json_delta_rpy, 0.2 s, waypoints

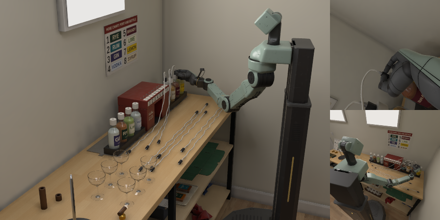R 655 -635 212, 97 21 14, 22 -98 -3, 1, tips 25 42 130, 25 70 131, 8 54 76, -14 52 67. Base. Camera 155 2368 1125, 17 -91 -37, -98 -19 0

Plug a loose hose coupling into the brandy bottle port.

{"arm": {"position": {"x": 0.2, "y": 0.1, "z": 1.6}, "rotation": {"roll": -0.6, "pitch": 0.4, "yaw": 0.0}, "grip": 0.02, "thumb": {"thumb_x": 0.8, "thumb_y": -0.7, "thumb_z": -0.2}, "index": {"index_x": 0.5, "index_y": 0.8, "index_z": -0.3}, "middle": {"middle_x": 0.0, "middle_y": -0.8, "middle_z": 0.9}, "ring": {"ring_x": 0.0, "ring_y": 0.0, "ring_z": -0.1}}, "base": {"forward": 0.4, "left": 0.0, "turn_left": -0.1}}
